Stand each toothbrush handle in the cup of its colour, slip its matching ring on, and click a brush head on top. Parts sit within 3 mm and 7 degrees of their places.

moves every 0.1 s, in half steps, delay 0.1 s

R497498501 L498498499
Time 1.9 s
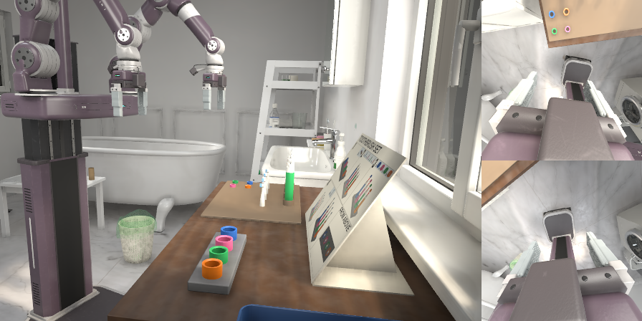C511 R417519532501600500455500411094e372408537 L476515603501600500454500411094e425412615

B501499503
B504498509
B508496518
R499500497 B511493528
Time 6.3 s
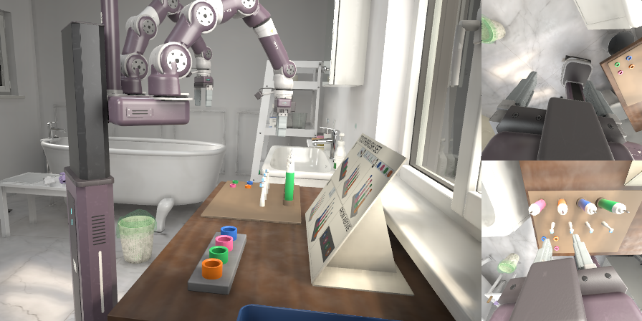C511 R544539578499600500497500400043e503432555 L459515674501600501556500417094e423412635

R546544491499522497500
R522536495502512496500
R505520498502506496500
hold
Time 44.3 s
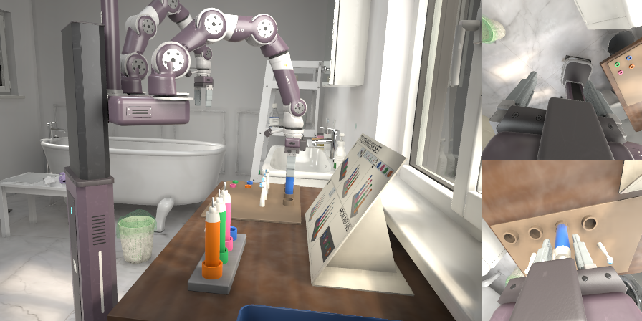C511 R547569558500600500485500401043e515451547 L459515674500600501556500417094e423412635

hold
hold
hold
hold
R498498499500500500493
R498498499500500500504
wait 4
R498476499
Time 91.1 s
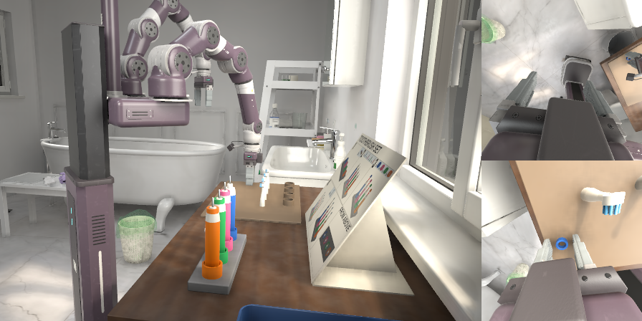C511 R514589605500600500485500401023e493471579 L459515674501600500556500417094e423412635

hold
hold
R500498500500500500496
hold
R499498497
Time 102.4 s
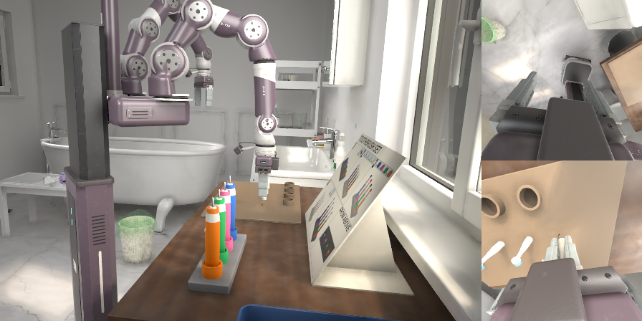C511 R522577530500600500486500401015e506452528 L459515674500600500556500417094e424412635

R487442416
R485444405
R485448400
R485448400
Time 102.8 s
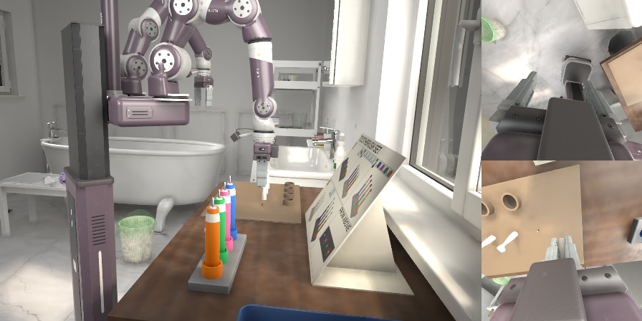C511 R519565511500600501486501401015e500441514 L459515674500600500556500417094e424412635

R485448400
R485450400
R484450399
R484450397
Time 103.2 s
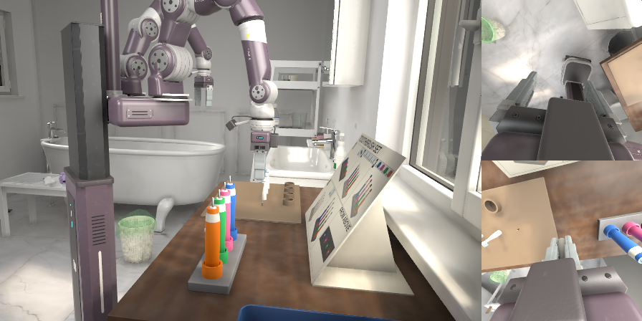C511 R515553487500600500486500401015e491433502 L459515674500600500556500417094e424412635

R483452397500498500500
R480454398
R476456396
R474460397
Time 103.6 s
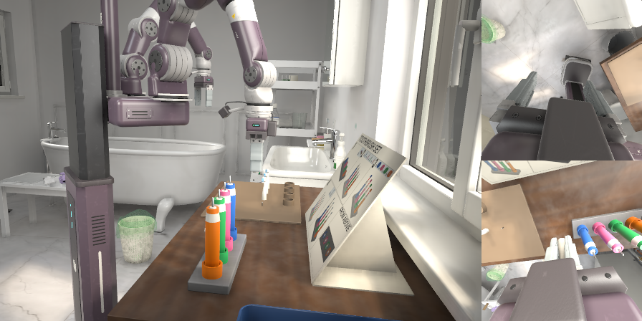C511 R511543465501600501487501401015e483429492 L459515674500600500556500417094e424412635

R471466398
R467470396
R466476395
R462480393
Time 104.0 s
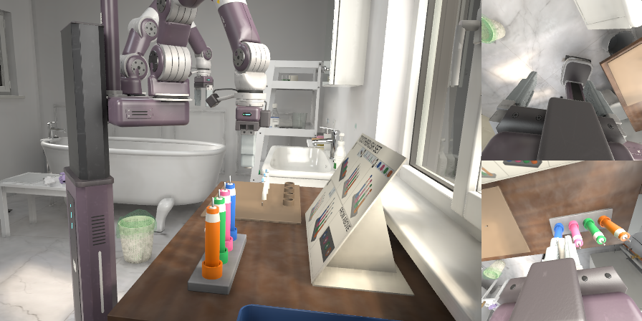C511 R505538446500600501487501401015e478429483 L459515674500600500556500417094e424412635

R457488394
R456496397
R456502402
R458508411
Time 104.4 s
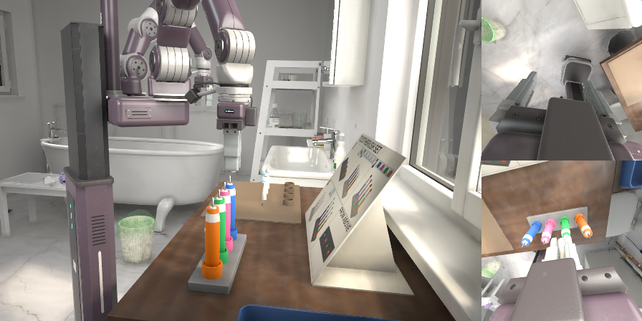C511 R496537424500600501487501401015e473435471 L459515674501600500556500417094e424412635

R464516430
R477522456498498499500
R487522481
R494512493
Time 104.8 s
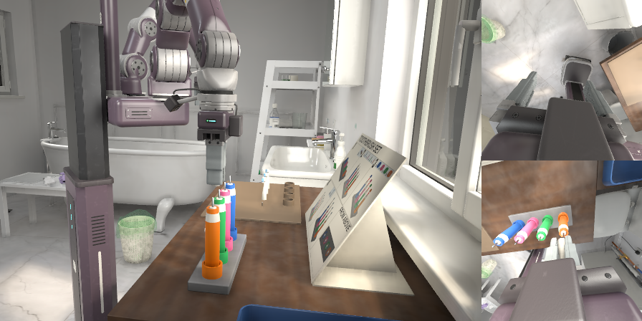C511 R491541414500600501488501401015e471442465 L459515673501600501556500417094e424412635

R498502499
hold
hold
R496510503
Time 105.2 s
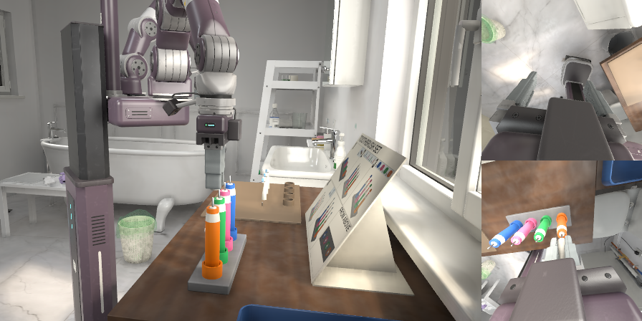C511 R490542414500600500488500401015e471442464 L459515674500600501556500417094e424412635

R494520504
R495520502
R497516501
R497512501
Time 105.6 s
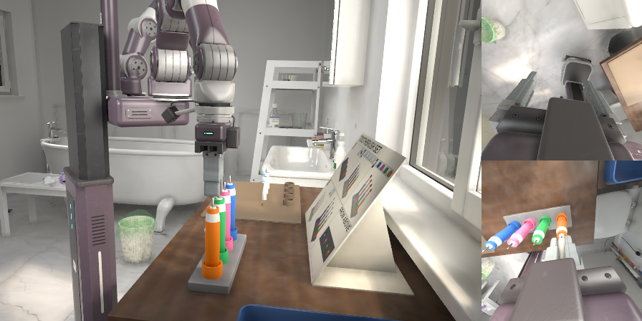C511 R490546414500600501488501401015e471445463 L459515673500600501556500417094e424412635

R497512501
R498514504
R498518504
R498524504
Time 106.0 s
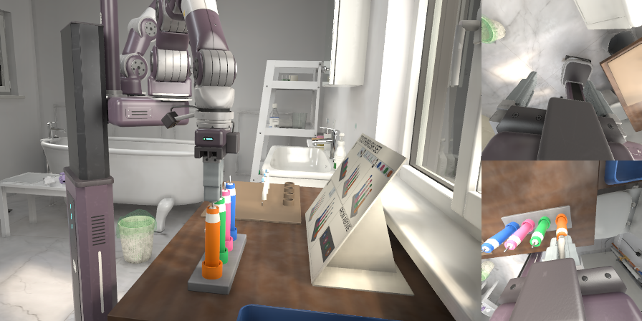C511 R490549414500600500488500401015e471447463 L459515674501600500556500417094e424412635

R499526502
R498528504
R498532504
R498532504
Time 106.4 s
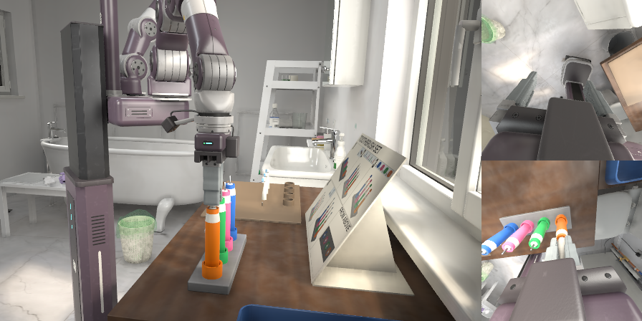C511 R490551414500600499488499401015e471448462 L458515674501600500556500417094e424412635

hold
hold
hold
R498512504
R499500502
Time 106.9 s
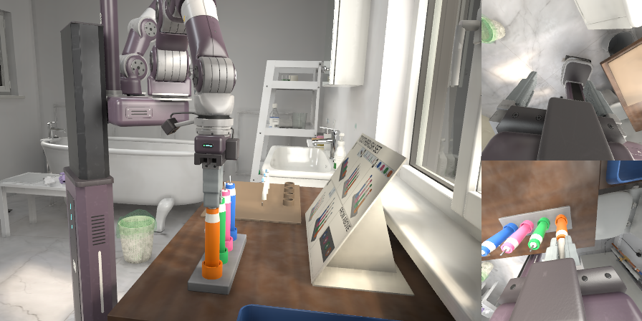C511 R490551414500600499488499401015e471448462 L459515674501600500556500417094e424412635

R499498502
R499498502500498500528
hold
R498498504500500500500
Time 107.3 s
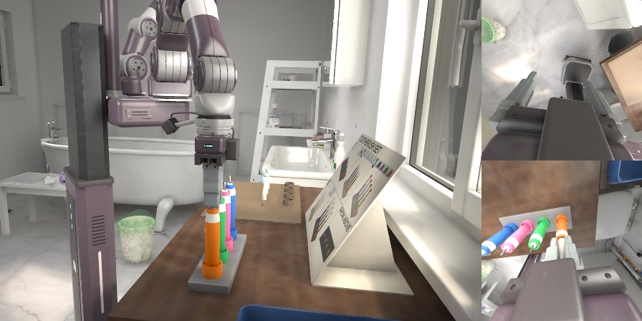C511 R490551414500600500489500401039e471448462 L459515673500600501556500417094e424412635

hold
R502496501
R520492500
R540486504
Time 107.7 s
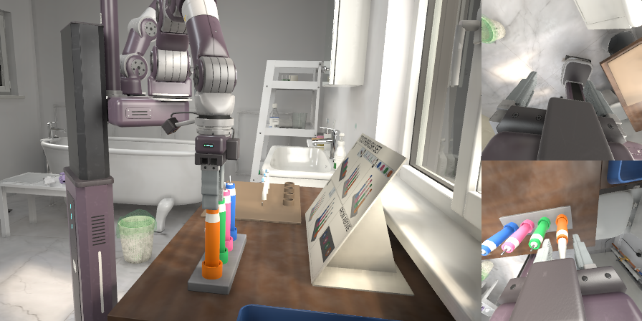C511 R492550414500600500488500401043e472448462 L459515673501600501556500417094e424412635

R555484524
R560484546
R553488570
R546492590
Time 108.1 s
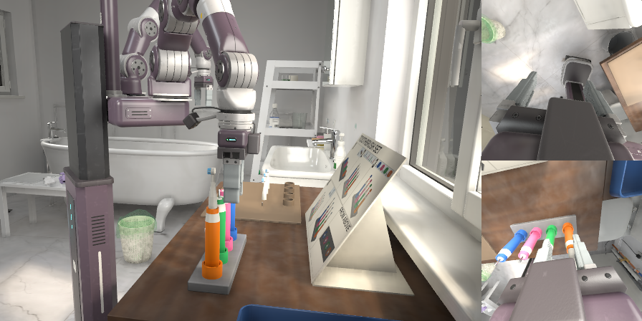C511 R504547423500600500488500401043e479444468 L459515673500600501556500417094e424412635

R534496600500502500500
R526500603
R521504605
R518508606
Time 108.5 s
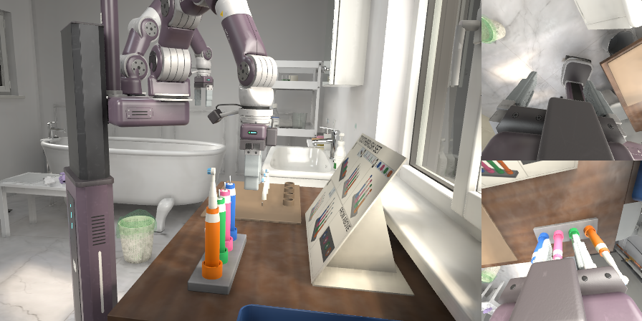C511 R511547441500600499487499401043e484437479 L459515674500600501556500417094e424412635

R514510606
R511510607
R511510607
R510510609
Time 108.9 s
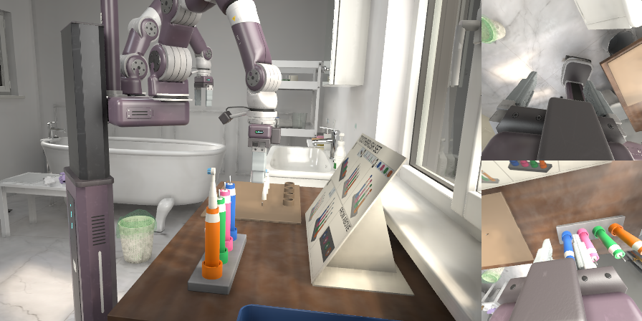C511 R515550464500600499487499401043e488434490 L459515674500600501556500417094e424412635

R509512608
R509512608e514500560 Le502500501
R509514606500502500500
R509514606
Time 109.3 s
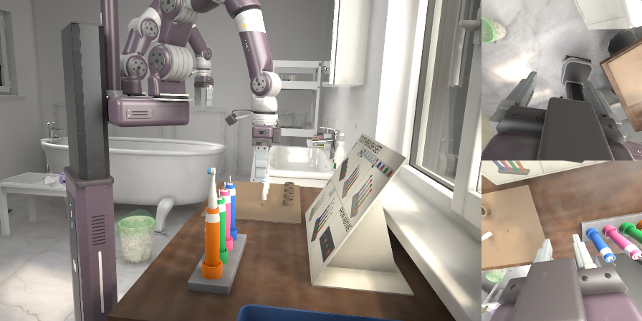C511 R517553488500600499487499401043e492433504 L459515674500600501556500417094e424412635

R508514605
R508514605
R508514605
R508516605
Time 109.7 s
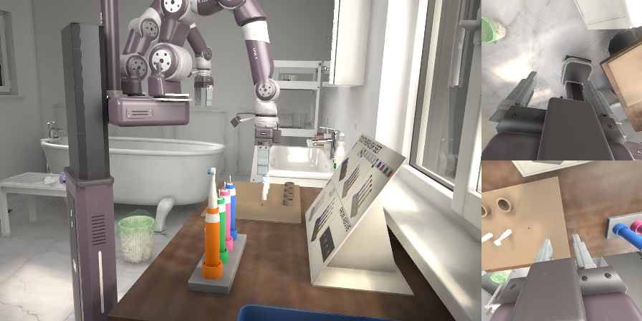C511 R520557513499600499486499401043e497434518 L459515674500600501556500417094e424412635

R510516604
R510518604
R510520604503502499500
R511522603
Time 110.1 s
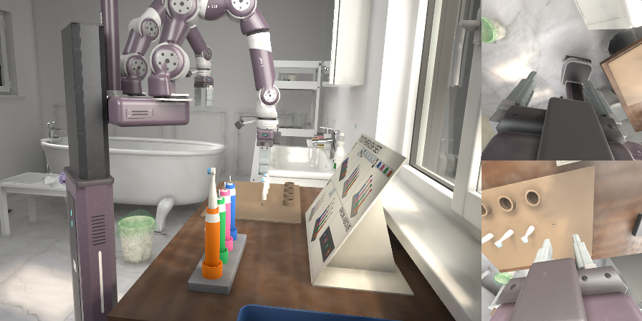C511 R523561536499600499486499401043e500438533 L459515674500600501556500417094e424412635

R511524589
R509526570
R504530544
R500528520
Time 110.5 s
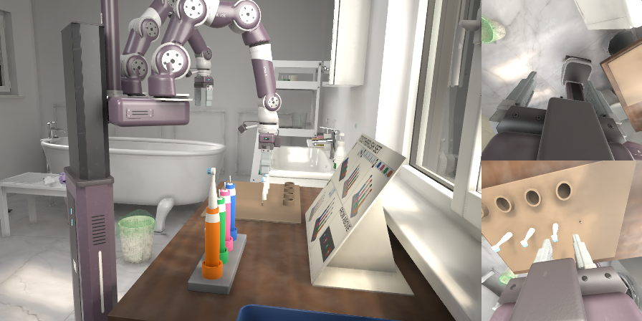C511 R525566551500600499486499401043e502445544 L459515674500600501555500417094e424412635

R500518504
hold
hold
hold
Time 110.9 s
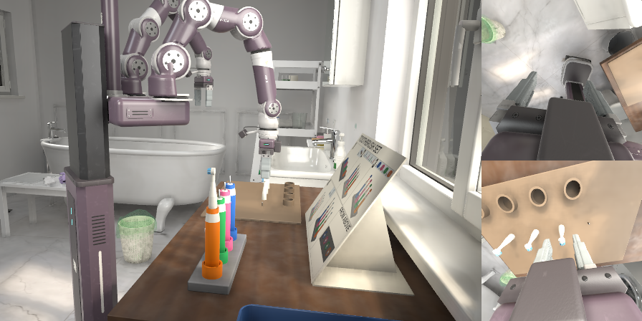C511 R525569552500600500485500401043e503447544 L459515674500600501556500417094e424412635

R497518501
R497540501
R498556499
R498562499
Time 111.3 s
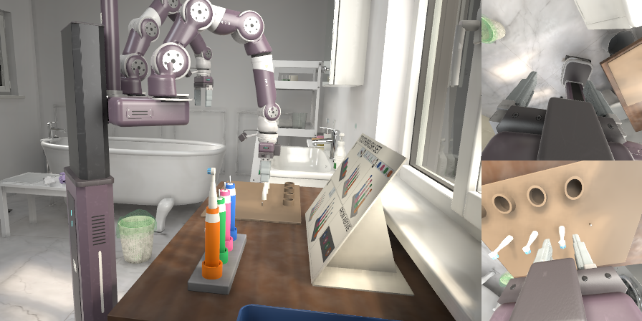C511 R525575553499600500485500401043e506454545 L459515674501600500556500417094e424412635

R498556499
R498540499
R496528498
R498518499
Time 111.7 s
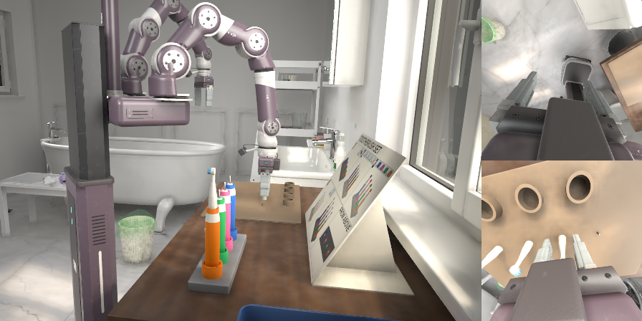C511 R525587553499600500486500401043e509463546 L459515674501600501556500417094e424412635

R498508499
hold
R498498499
hold
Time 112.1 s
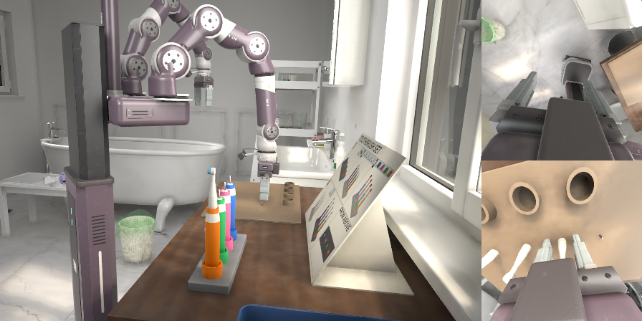C511 R525588553500600500486500401043e509464546 L459515674500600501556500417094e424412635

R498498499500500500460
R498498499500500500460
R498498499500500500460
R500498500500500500484
hold
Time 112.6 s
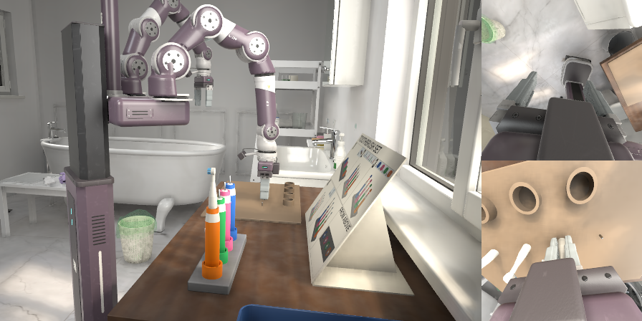C511 R525588553500600500485500401015e509464546 L459515674500600501556500417094e424412635

hold
hold
hold
R499476497
R498450495
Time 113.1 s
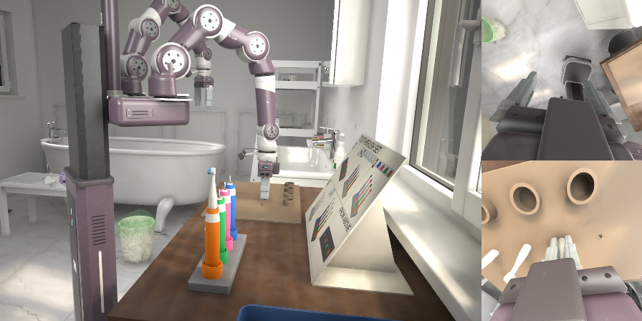C511 R525587553500600500486500401015e509462546 L459515674500600500556500417094e424412635

R494436480
R488432459
R485434433500500500500
R481438414
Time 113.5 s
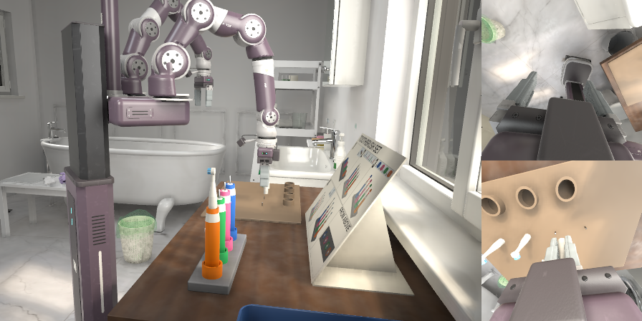C511 R523571542501600501486501401015e505448539 L459515674500600500556500417094e424412635

R477446403
R477450399
R477452399
R476454400
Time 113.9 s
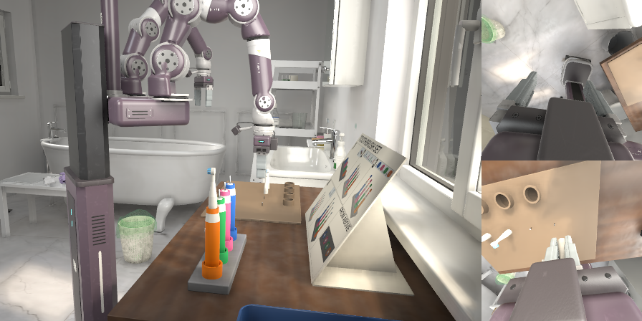C511 R519561523501600501486501401015e499438523 L459515674500600500556500417094e424412635

R475456398
R474456395
R474456395
R474458395
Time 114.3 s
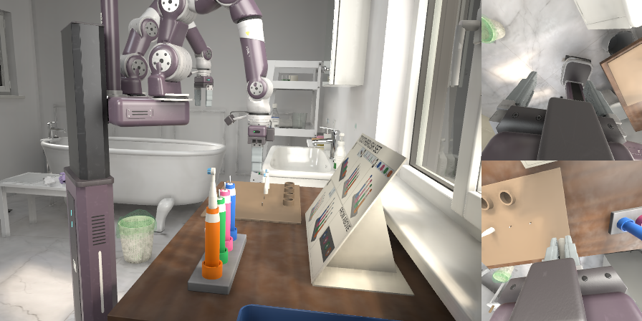C511 R514552502501600501486501401015e491430509 L459515674500600500556500417094e424412635

R474460395499498502500
R474460395
R474460395
R473462394
